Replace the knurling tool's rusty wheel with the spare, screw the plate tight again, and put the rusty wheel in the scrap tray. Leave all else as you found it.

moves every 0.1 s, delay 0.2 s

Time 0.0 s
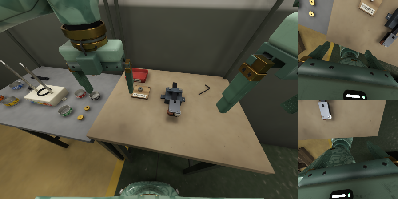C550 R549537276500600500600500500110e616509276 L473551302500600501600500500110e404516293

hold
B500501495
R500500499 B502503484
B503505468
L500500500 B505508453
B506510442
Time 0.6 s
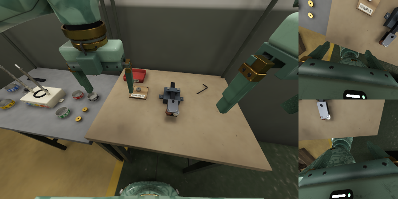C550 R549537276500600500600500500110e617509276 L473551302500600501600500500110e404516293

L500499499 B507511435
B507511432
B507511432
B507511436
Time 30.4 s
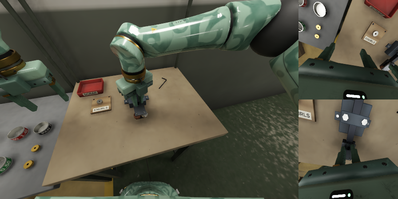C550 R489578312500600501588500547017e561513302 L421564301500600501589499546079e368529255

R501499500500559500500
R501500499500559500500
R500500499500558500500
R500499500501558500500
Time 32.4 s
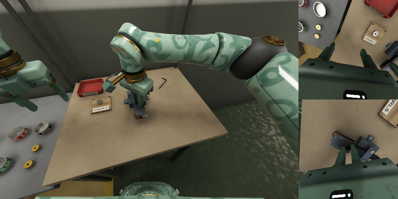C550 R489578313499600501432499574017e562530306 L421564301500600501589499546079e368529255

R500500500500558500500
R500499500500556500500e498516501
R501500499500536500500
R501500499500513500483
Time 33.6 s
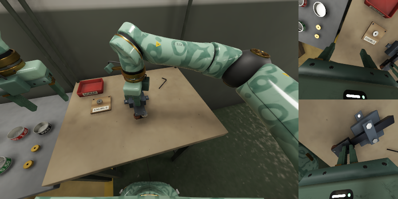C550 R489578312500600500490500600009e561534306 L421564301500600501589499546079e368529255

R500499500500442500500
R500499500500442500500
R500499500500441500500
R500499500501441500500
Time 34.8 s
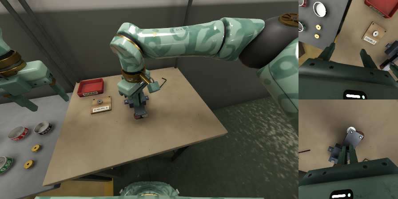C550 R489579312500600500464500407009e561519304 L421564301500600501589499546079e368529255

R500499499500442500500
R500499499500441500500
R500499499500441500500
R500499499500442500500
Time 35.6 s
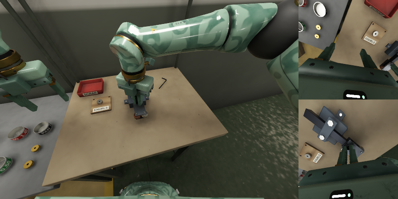C550 R489578312500600501599500484009e561513302 L421564301500600501589499546079e368529255

R500498499500441499500
R500498499500445500500e500500500
R500498499500464500500
hold
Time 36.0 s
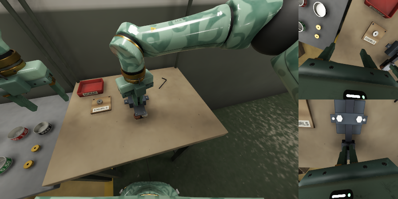C550 R489578312500600501575500566009e561512302 L421564301500600501589499546079e368529255

R500498499500498500500
hold
R500498499500500500510
R500498499500500500508
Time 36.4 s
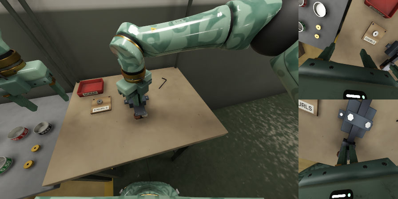C550 R489578312500600501567499574009e560512302 L421564301500600501589499546079e368529255

hold
hold
R501500500500503500500
R500500499500522500500
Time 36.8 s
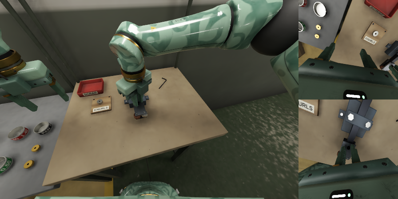C550 R489578312500600501567499574017e560512302 L421564301500600501589499546079e368529255

R500500499500544500500
R500500500500555500500
R500500500500558501500
R501500500501558501500
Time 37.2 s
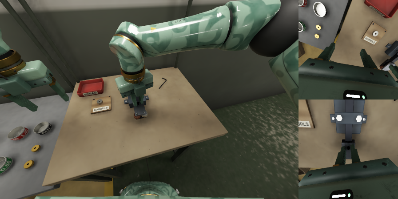C550 R489578312501600500596499528017e560513302 L421564301500600501589499546079e368529255

R501499500500558500500
R500499499500557500500
R500500499500557500500
R500500500500558500500
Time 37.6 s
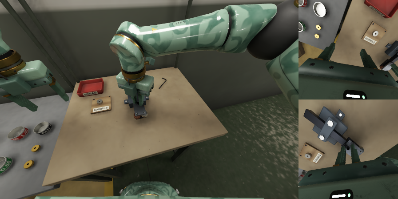C550 R489578312500600500583500444017e561515303 L421564301500600501589499546079e368529255

R500499500501558500500
R500500499501557500500
R500500499500557500500
R500500500500557500500
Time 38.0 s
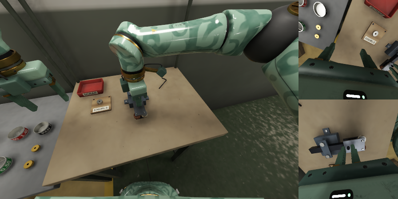C550 R489578312501600500510500400017e561517303 L421564301500600501589499546079e368529255

R500499500501558500500e502512503
R500499500501558500500
R501500500500557501500
R500500500501557500500
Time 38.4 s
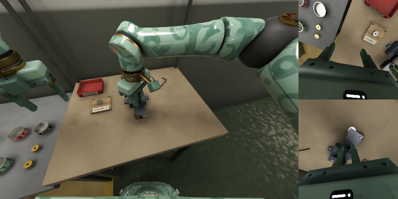C550 R489578312500600500430500429017e561521304 L421564301500600501589499546079e368529255

R500500499500558500500
R500500499500558500500
R500499500501557500500
R500500499501557500500
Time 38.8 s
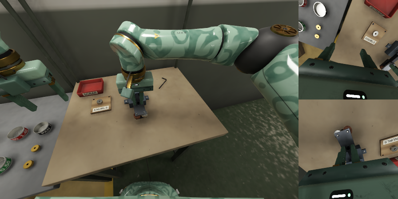C550 R489578312500600500400500509017e562525305 L421564301500600501589499546079e368529255

R500500499500557500500
R500500500500558500500
R500499500500555500500
R500500499500535500500
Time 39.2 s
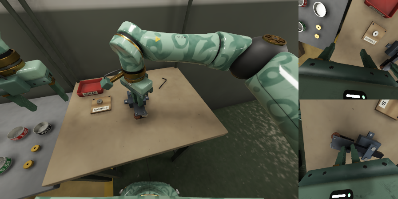C550 R489578312500600500443500582017e562530306 L421564301500600501589499546079e368529255

R500500499500513500483
hold
hold
hold
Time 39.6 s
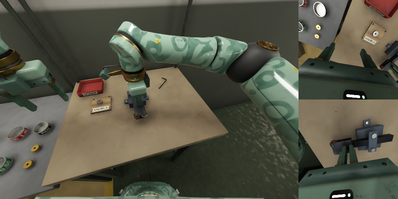C550 R489578312500600500472500596008e561531306 L421564301500600501589499546079e368529255

R500499500500497500500
R500499500500478500500
R500499500500455500500
R500499500500444500500
R500499500500443500500
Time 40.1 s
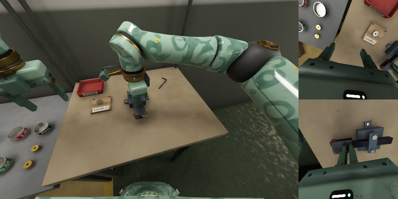C550 R489578312500600500450500587008e562529306 L421564301500600501589499546079e368529255

R500499500500443500500e501493499
R500499500500443500500
R500499500500443500500
R500499500500442500500
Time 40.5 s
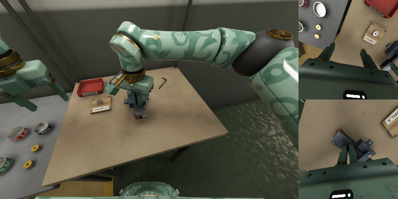C550 R489578312500600500402500517008e562525305 L421564301500600501589499546079e368529255

R500499500500442500500
R500499500500443500500
R500499500500443500500
R500499500500442500500
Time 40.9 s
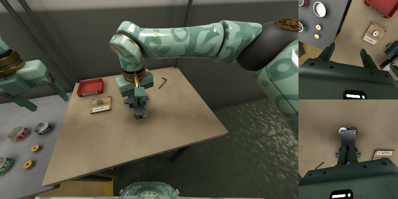C550 R489578312500600500424500435008e562520304 L421564301500600501589499546079e368529255

R500499500500442500500
R500499499500443500500
R500499499500443500500
R500499499500442500500
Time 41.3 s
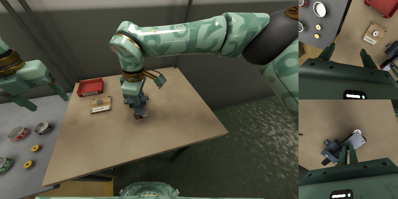C550 R489578312500600500501500400008e561516303 L421564301500600501589499546079e368529255

R500499499500442500500
R500499499500443500500e499497499
R500499499500443499500
R500498499500442499500
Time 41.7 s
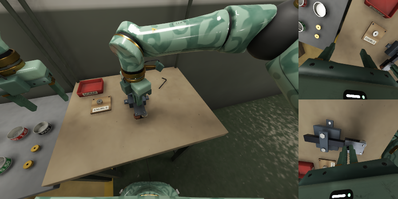C550 R489578312500600501577500436008e561514303 L421564301500600501589499546079e368529254

R500498499499442500500
R500499499499443500500
R500499499500443500500
R500499499500445500500
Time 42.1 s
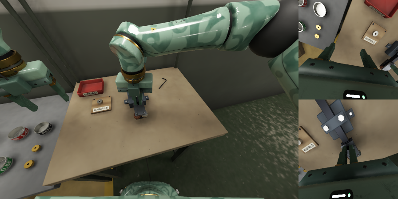C550 R489578312500600500598500519008e561512302 L421564301500600501589499546079e368529255

R500499499500464500500
R500498499
R500498499500498500500
hold
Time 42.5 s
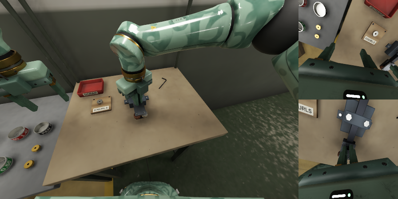C550 R489578312500600500567500574008e560511301 L421564301500600501589499546079e368529255

hold
R501493500 L509500500500501500500
R501485500 L519501501500502500500
R505478500500501500500 L531502503499503500500
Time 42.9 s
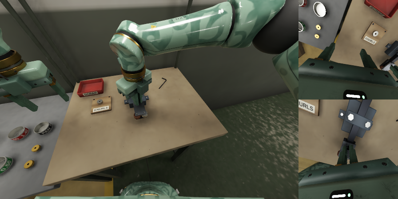C550 R489577312500600500567500574008e561510301 L423565301500600501589499545079e369529256

R512475499500503500500 L540502504499503500500
R531482498500509500500 L550503505500504500500
R550492497500515500500 L557504505500505500500
R561497497500517500500e558502490 L562505506500506500500
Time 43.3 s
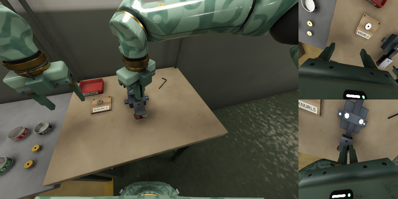C550 R496568312500600501572500570008e568505299 L440566303500600500591500541079e377527271

R565498496499518499500e559502484 L562505506500506500500
R565499496499519499500e558502478 L561505505500506499500
R562498496500519499500 L561504505501505499500
R555498496500516499500 L558504505501505499500
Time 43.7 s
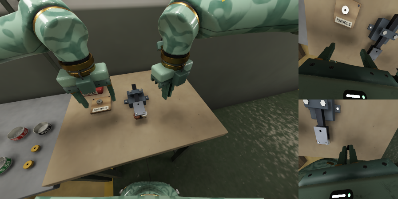C550 R523566311499600501588500548008e594505292 L466568305499600499595501532079e396527291

R546499497499513499500 L551507505500505499500
R532500498499509499500 L536514504500504499500
R520499498500506499500 L522520502
R509499499 L510520501
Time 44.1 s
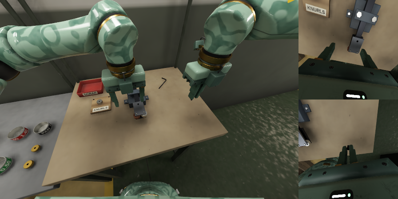C550 R543566310499600500596500530008e610507282 L487572307499600499597501526079e416528302

R503499500500501500500 L503516500
R500500500 L500508500
hold
hold
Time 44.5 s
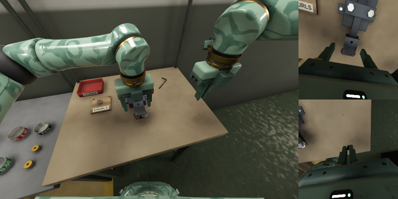C550 R546566310500600500596500527008e612507280 L491579307500600500597500525079e418532303

hold
hold
hold
L499499499
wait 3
L503504500500500501475
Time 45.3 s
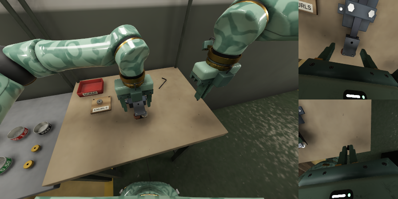C550 R546566310500600500596500527008e612508280 L490578308500600500597500525079e418532303

L506508500
L504507500
hold
hold
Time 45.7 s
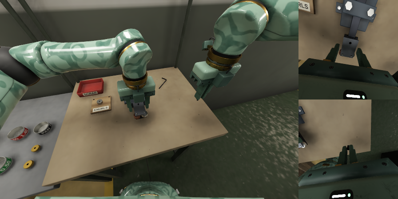C550 R546566310500600500596500527008e612507280 L492581308499600500597501525054e420533303

L500499499500500500476
hold
hold
hold
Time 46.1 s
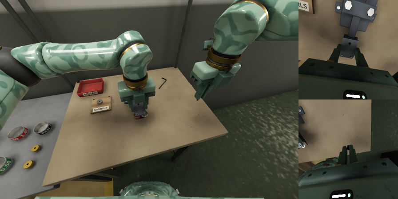C550 R546566310500600500596500527008e612507280 L492581308499600500597501525042e420533303

R500499499 L500498499
L500494499e500501500
L499489499
L495486497
L488484494
L474489487
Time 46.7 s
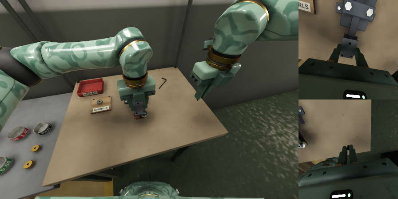C550 R546566310500600500596500527008e612508280 L491578308499600500597501525042e419532303

L460498480
L455507477
L459516479
L474528486
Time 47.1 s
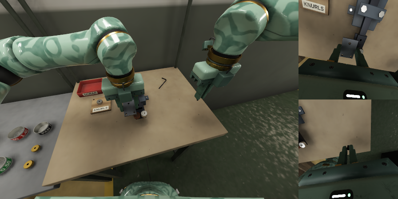C550 R546566310500600500596500527008e612508280 L478576301500600500597500525042e404532297

L489537493e488525493
L497535498
L500526499
L500517499
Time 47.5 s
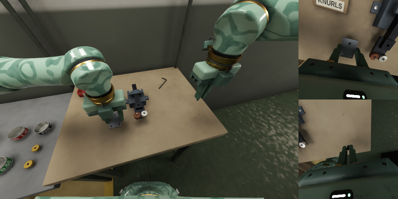C550 R546566310500600500596500527008e612508280 L469589297499600500597501526042e397541292

L500509499
L500504499
hold
hold
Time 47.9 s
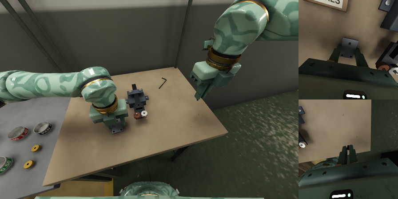C550 R546566310500600500596500527008e612507280 L469596297499600500597501526042e397544292

L500500500500500500512
hold
hold
hold
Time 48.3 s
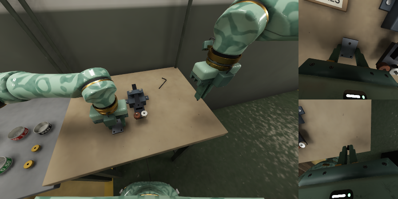C550 R546566310500600500596500527008e612508280 L469596297500600500597501526054e397544292

L500495499
L500487500
L500478500
L501469499
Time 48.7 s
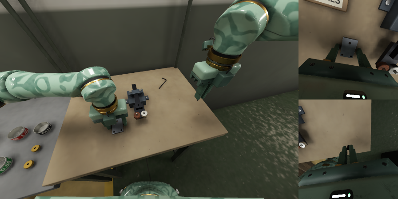C550 R546566310500600500596500527008e612508280 L469593297500600500597501526054e397542292

L504464500500497500500
L509465502500492500500
L513473503500480500500
L515484503500466500500e516502510
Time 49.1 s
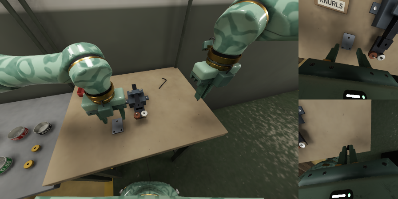C550 R546566310500600500596500527008e612508280 L471579297500600500595500531054e399534294

L516493503500457500503e518510511
L518498503500454500500e521511511
L520499503500454501504e523511511
L521500503501454501500
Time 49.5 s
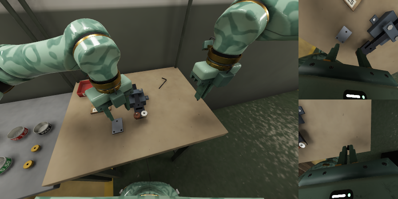C550 R546566310500600500596500527008e612507280 L478574298500600499561500579054e407536298

L521500503501456500505
L519500503501459500500
L515500503500467500500
L511500502500477500500
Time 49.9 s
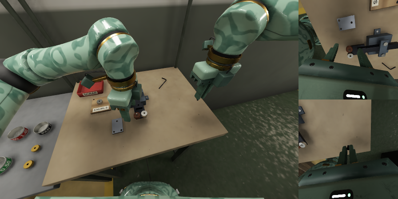C550 R546566310500600500596500527008e612507280 L487574300500600500499500600059e417540302

L506500500501486500500e506498502
L503500500501494500500
hold
hold
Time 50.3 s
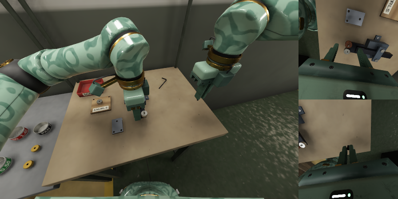C550 R546566310500600500596500527008e612507280 L490574301500600500475500597059e420540303

hold
L499506500500500500477
L500512500500500500476
L500514500
L500514500
